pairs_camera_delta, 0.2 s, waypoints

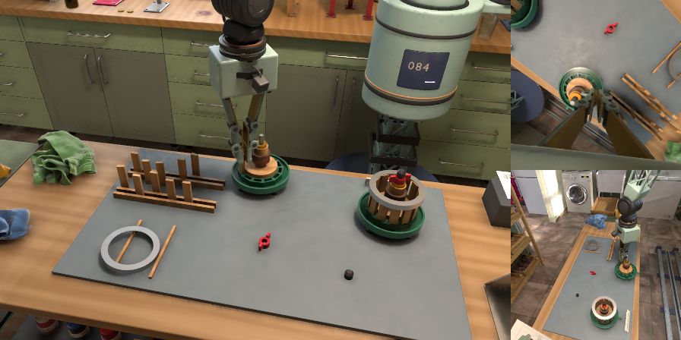R -28 -41 970, -2 78 62, -94 20 -28, 6. Camera 687, 1 -78 -62

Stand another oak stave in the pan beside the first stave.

position x=+0 y=+1 z=+1 rotation rx=-0.1 ry=+0.0 rz=+0.0 grip=+8
